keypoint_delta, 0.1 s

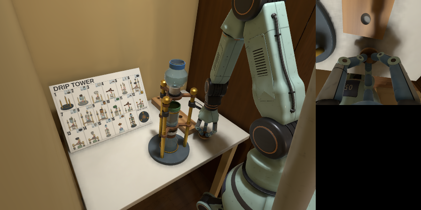R 252 617 680, 0 100 0, 97 0 23, 12, tips 0 -12 146, 14 8 146, -13 7 146. Base. Camera 659, 2 56 83, 100 -4 0

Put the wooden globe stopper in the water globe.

R492454497513500503489500497t500510495i487492493m513493493 B500500500
